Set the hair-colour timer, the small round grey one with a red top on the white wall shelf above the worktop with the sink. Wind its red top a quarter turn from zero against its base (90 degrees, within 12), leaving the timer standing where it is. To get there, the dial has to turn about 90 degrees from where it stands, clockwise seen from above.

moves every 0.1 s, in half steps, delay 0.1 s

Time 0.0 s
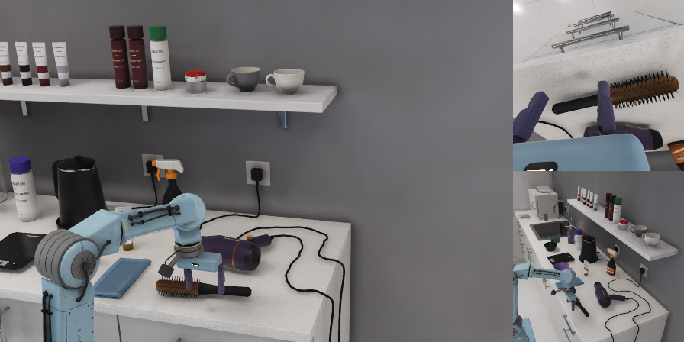C521 R449701580500600500405500530072e399644516

hold
R500498500
R500492500e500492500
R500484500e500482500
R500476500e500474500
R500468500e500468500
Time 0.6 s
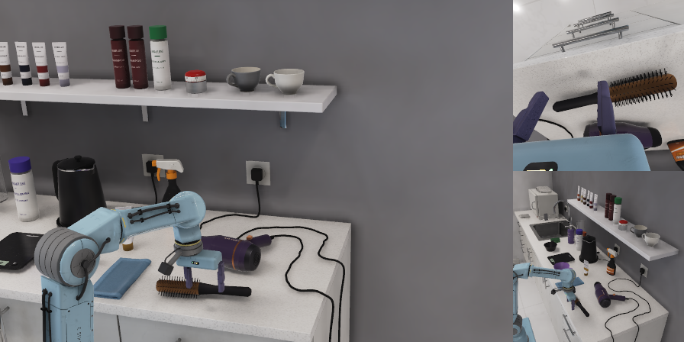C521 R449699580500600500405500530072e399642516

R500460500e500462500
R500454500e500460500
R500452500e500460500
R500454500e500460500
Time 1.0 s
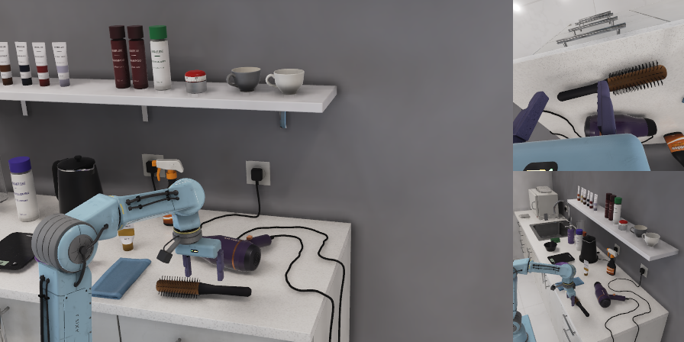C521 R449691580501600501405500530072e399635516

R500460500e500460500
R500462500e500460500
R500462500e500460500
R500460500e500460500
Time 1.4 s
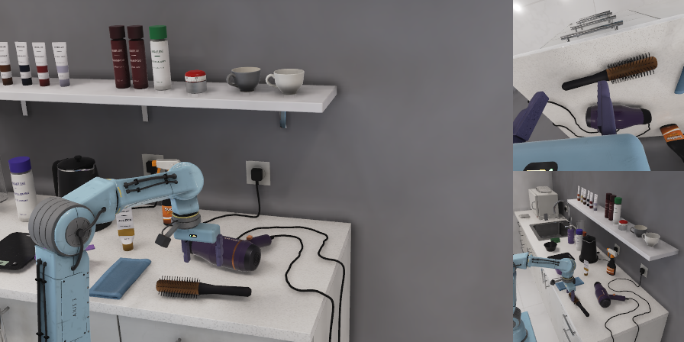C521 R449681580501600500405500530072e399626516

R500458500e500458500
R500460500e500458500
R500460500e500458500
R500460500e500458500
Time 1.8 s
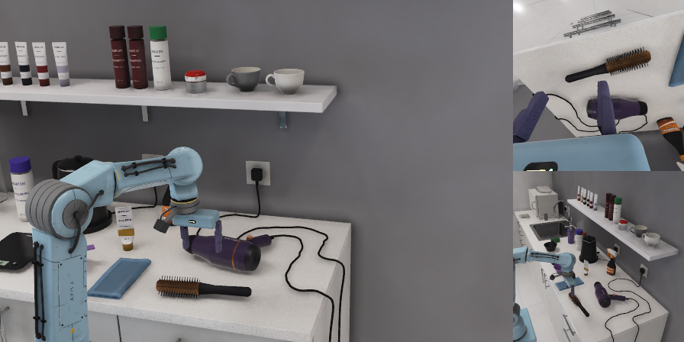C521 R449672580501600500405500530072e399617516

R500458500e500460500
R500458500e500460500
R500462500e500460500
R500460500e500460500
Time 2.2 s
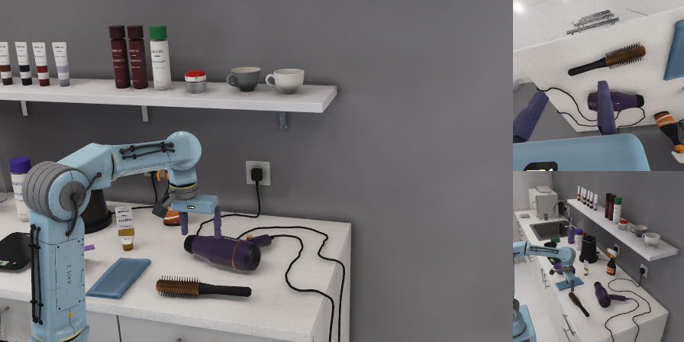C521 R449663579500600500405500530072e399608516

R500460500e500460500
R500460500e500458500
R500460500e500458500
R500458500e500460500
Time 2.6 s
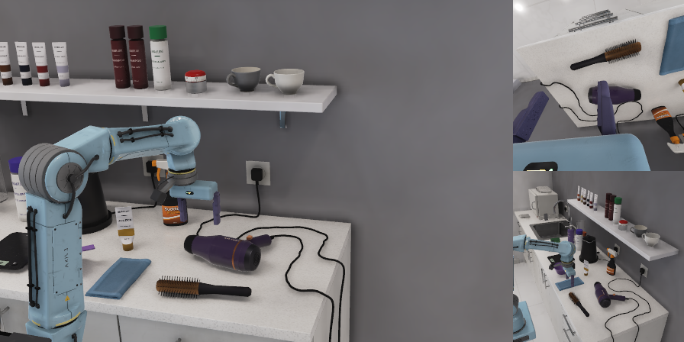C521 R449654579501600500405500530072e399599516

R500460500e500460500
R500462500e500458500
R500460500e500458500
R500456500e500458500
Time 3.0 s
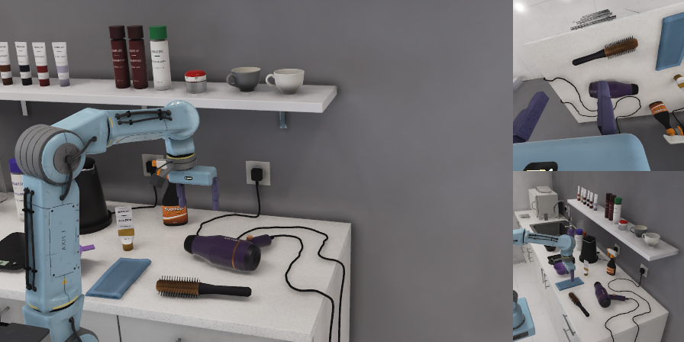C521 R449645579501600501405500530072e399590516

R500458500e500458500
R500458500e500458500
R500460500e500460500
R500460500e500460500
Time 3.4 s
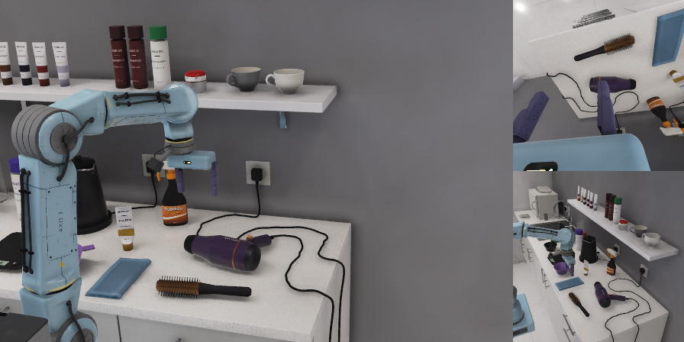C521 R449636579500600500405500530072e399580516

R500462500e500460500
R500468500e501460502
R500474500e501462502
R500482500e501474502
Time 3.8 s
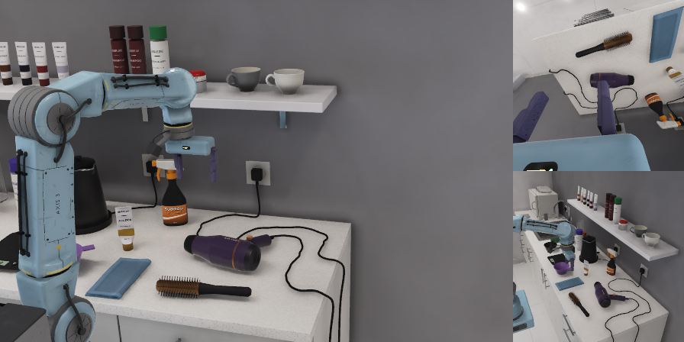C521 R449627580501600501405500530072e399571516

hold
R500496500
hold
hold
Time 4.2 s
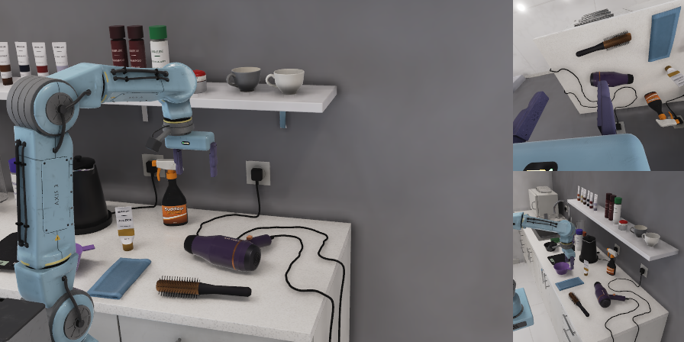C521 R449625580500600500405500530072e399568516

hold
R508506509497488487500
R514512519495474473500
R520512535493464458500
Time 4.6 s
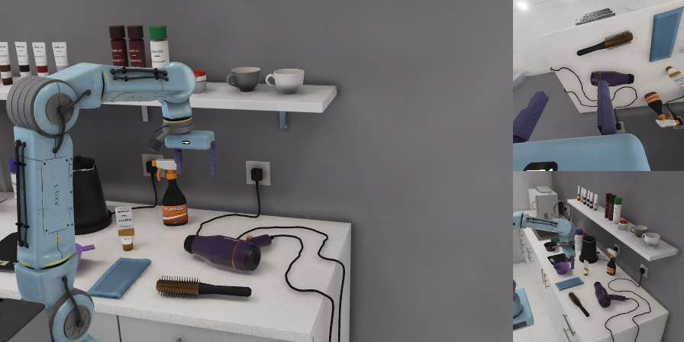C521 R450626580504600500404504527072e399568516

R529508549494456450500
R534498563495450446500
R535488573498450446500
R530478583501452446500
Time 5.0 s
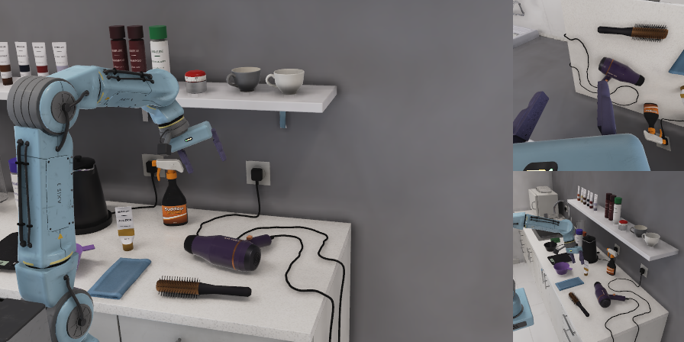C521 R456627590538592502408538495072e398568518

R526470588502454448500
R522462595504454449500
R516454600505454451500
R510448603505454451500
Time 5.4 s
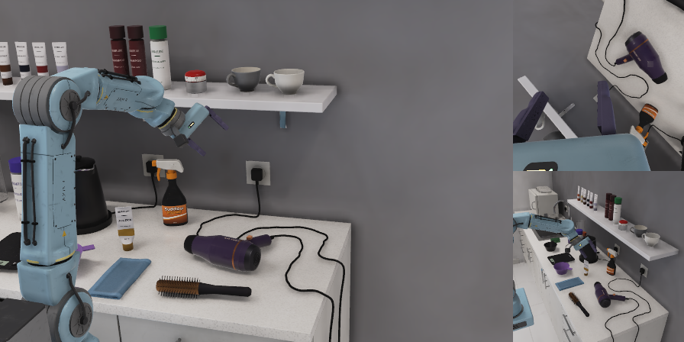C521 R462621609567571522436570467072e399569524

R506444601503456452500
R500440601503456452500
R496438599502458453500
R490436596499460453500
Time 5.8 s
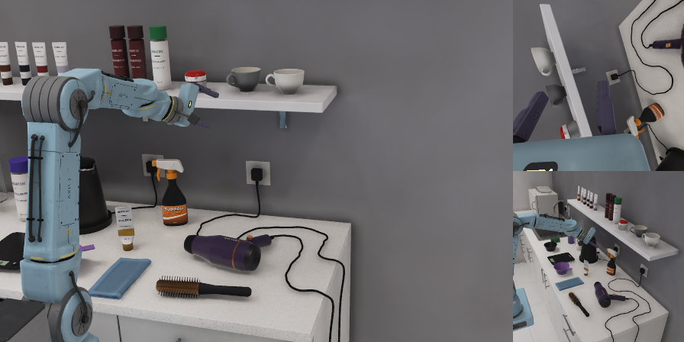C521 R463609632576544548479586454072e400571531

R488436593495460451500
R485438587491462453500
R484442583488464452500
R485448577482468452500
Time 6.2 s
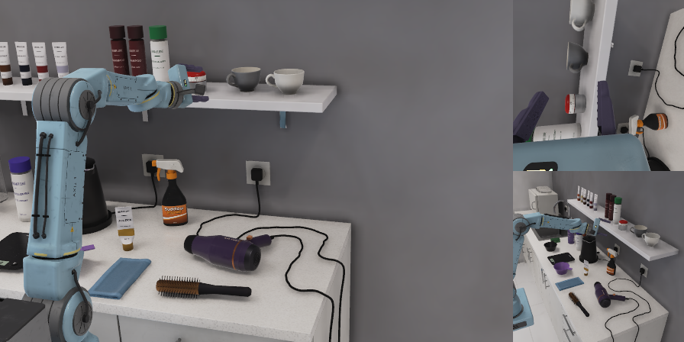C521 R460596652570521568523584451072e402573539

R486456573478472453500
R491468563475478459500
R495480555473482463500
R498488547471486464500
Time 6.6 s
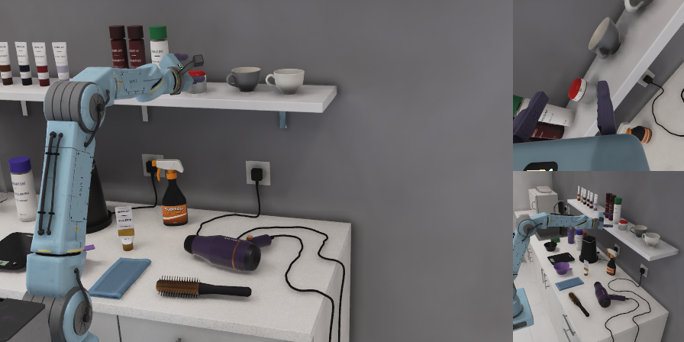C521 R457587667560511580559561447072e404577549

R502496538472490468500
R503502534472494471500
R506506529475496474500
R508510522479498481500
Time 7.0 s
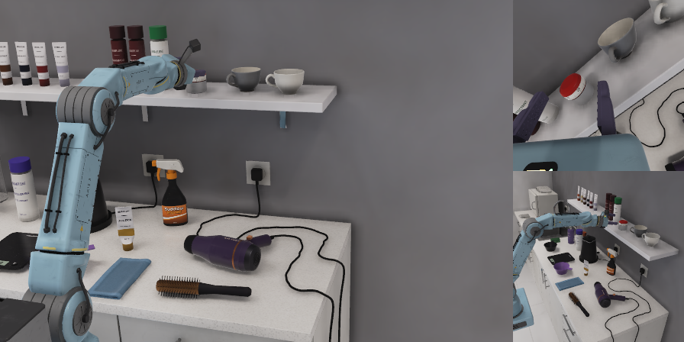C521 R457585676556514581575532442072e407582556

R505506512488500489500
R501500504496500495500
R500500500
hold
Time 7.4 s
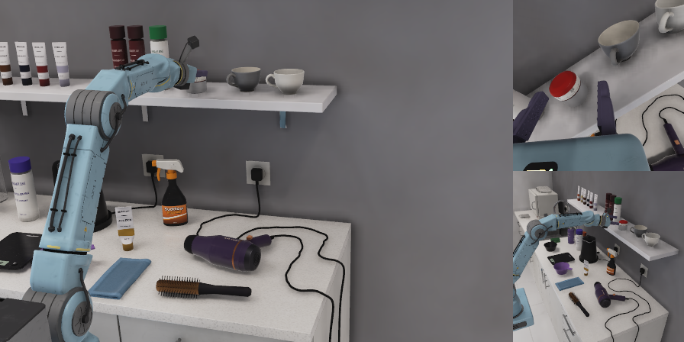C521 R457587680557517580578519440072e409584560

hold
hold
R519508518
R534516536
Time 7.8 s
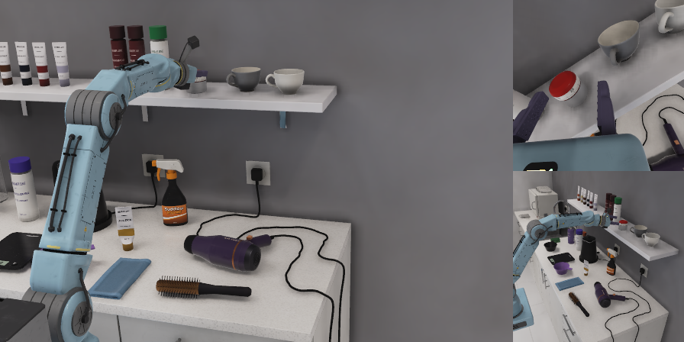C521 R458587679557517580578519440072e409584560

R538518541
R526510527
R513504512
hold
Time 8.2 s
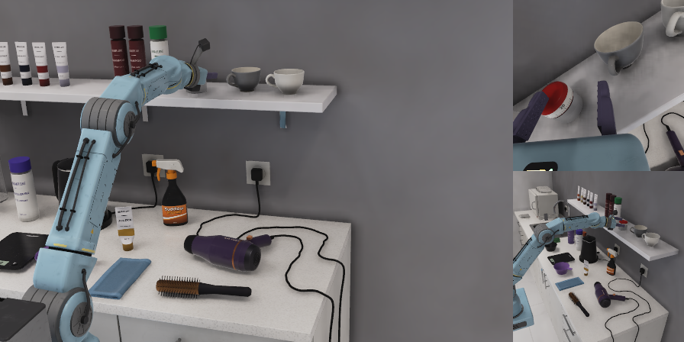C521 R465590687557517580578519440072e414591568

hold
hold
R502506499
R502516499499500498500
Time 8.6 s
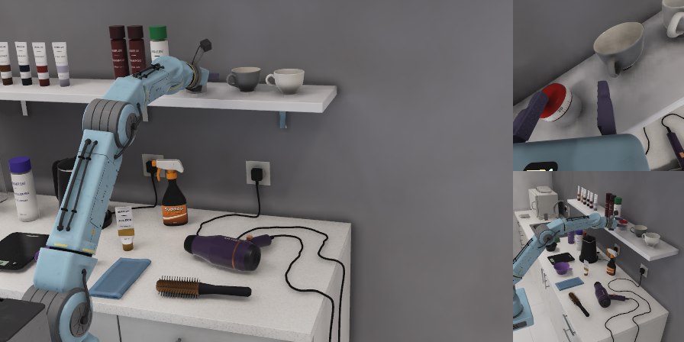C521 R465590687557517580578519440072e415592568

R501524502495500497500
R500530506492500497500
R497532508
R490532506489498496500
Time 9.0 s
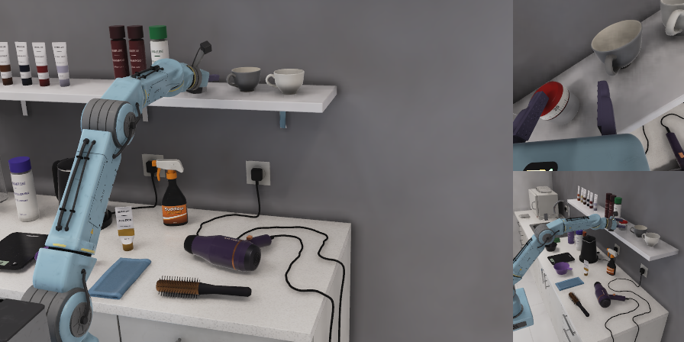C521 R465591687558517580578519440072e414591568

R487530506
R487530506
R489530509
R488530510
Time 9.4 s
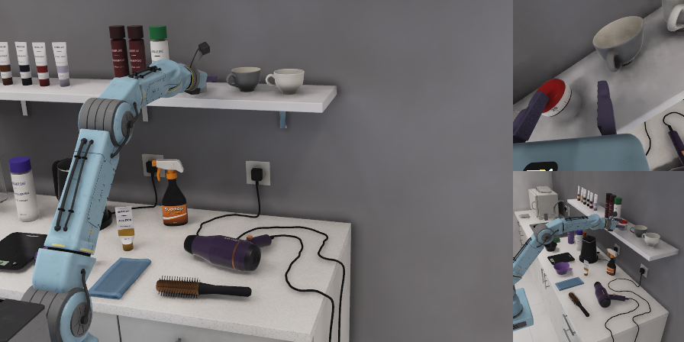C521 R464592686557517580578520440072e413591568

R489530512
R489528512
R492528515
R492528515
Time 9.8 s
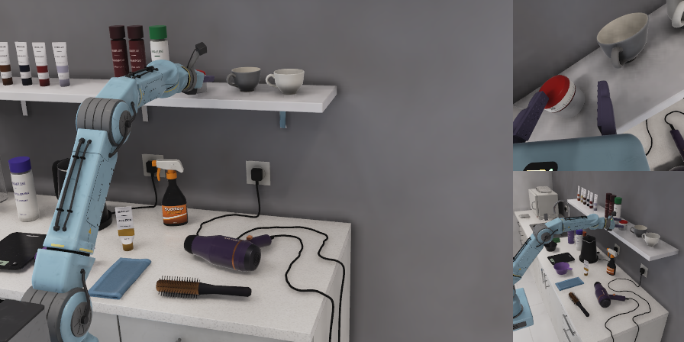C521 R461592687557517581578520441072e412590568

R495528515
R495528515
R496530517
R497530515
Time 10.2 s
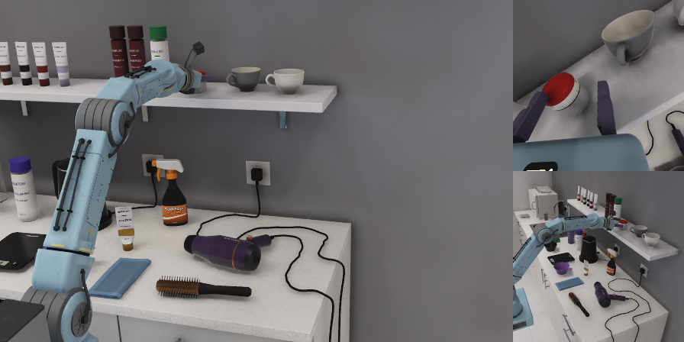C521 R460592688556517581578520441072e411591568

R501530513
hold
hold
R504528510
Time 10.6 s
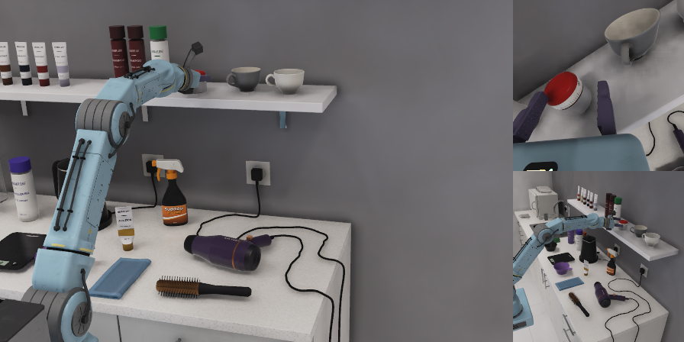C521 R459592689556517581579520441072e411591569

hold
R504528510
R503528513
R502528514
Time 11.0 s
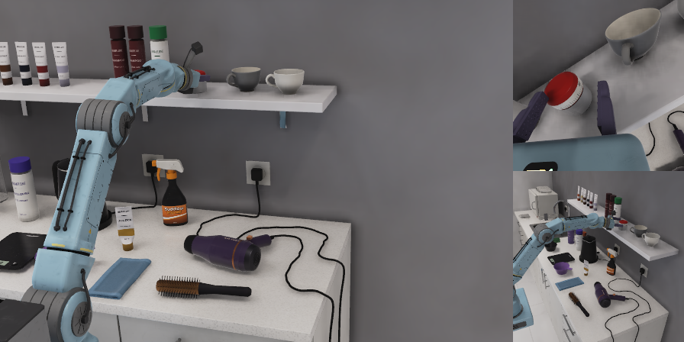C521 R459592689556517581579520441072e411592569

R503530516
R503530513
R505530512
hold
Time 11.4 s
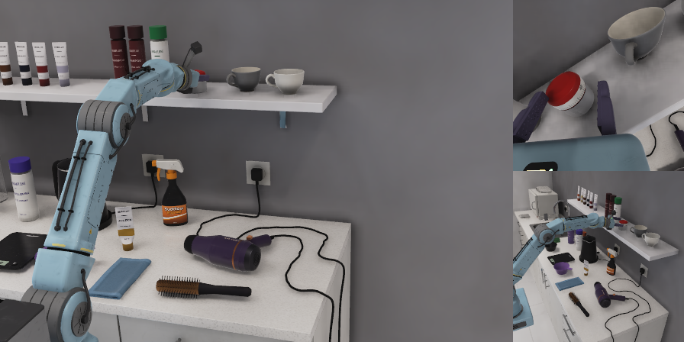C521 R458592690556517581579520442072e411592570

hold
hold
R504514502493504495500
R505502496496504498500
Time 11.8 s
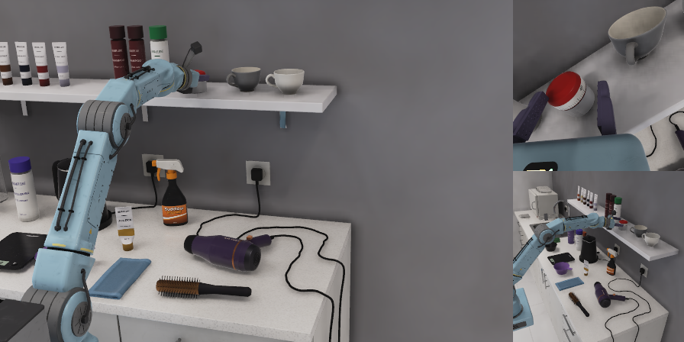C521 R458592690556517581579520442072e411593570

R505492493496504498500
R502486490
R486486478
R469490461
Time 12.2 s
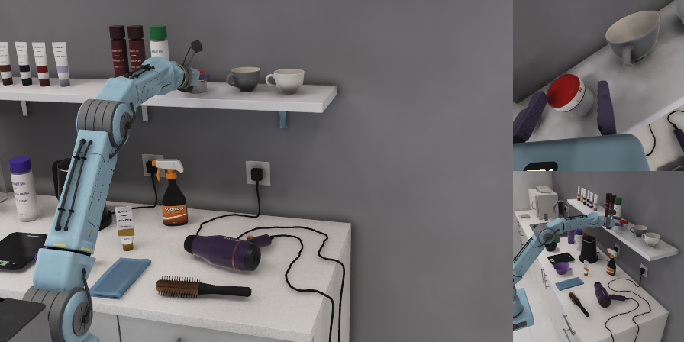C521 R459590689557517580578520440072e411592569

R453490437
R446492422
R445494421
R450496430
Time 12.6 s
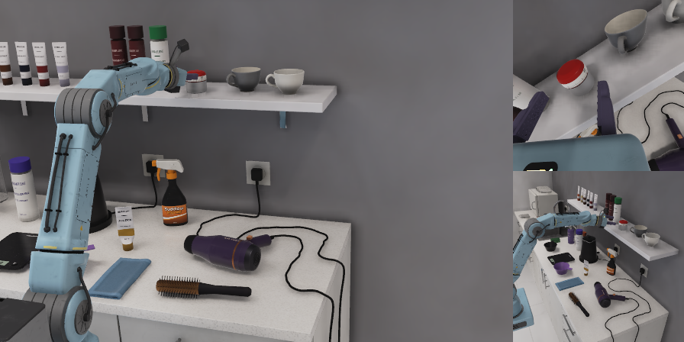C521 R449588677558517580578519440072e403581556

R470500460
hold
R501504502
hold
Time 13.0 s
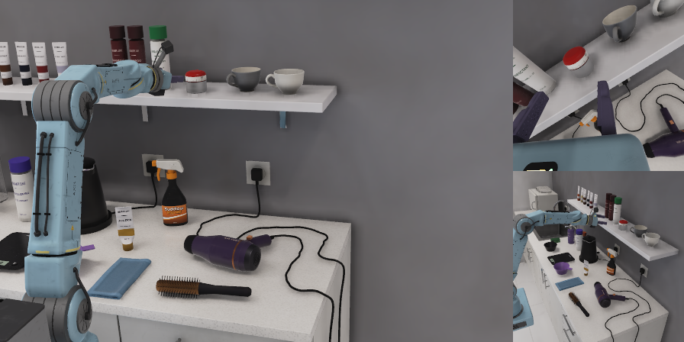C521 R442588667558517580578519440072e398576546

hold
hold
hold
hold
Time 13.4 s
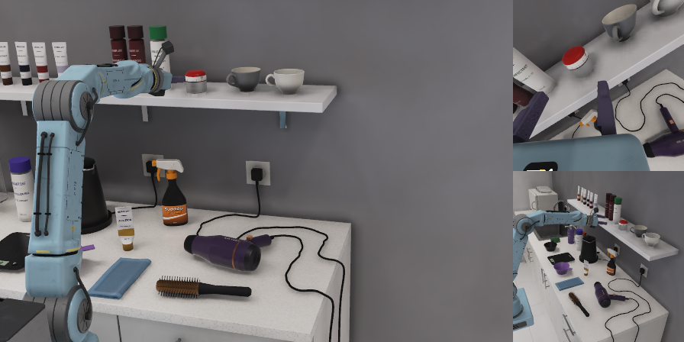C521 R442588667558518580578519440072e398576546

hold
hold
hold
hold
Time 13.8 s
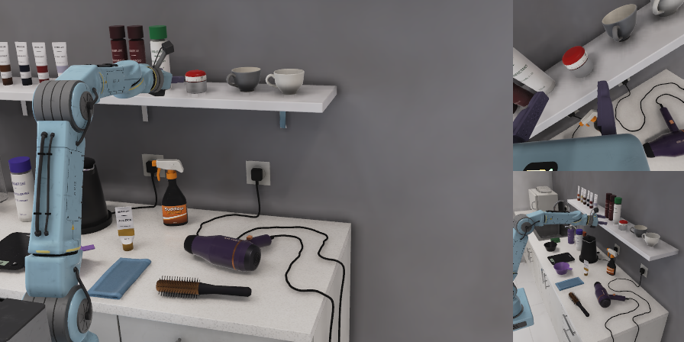C521 R442588667558518580578519440072e398576546

hold
hold
hold
hold
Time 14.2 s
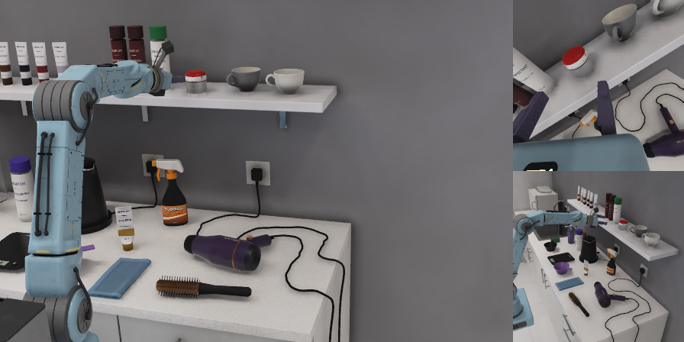C521 R442588667558518580578519440072e398576546

done
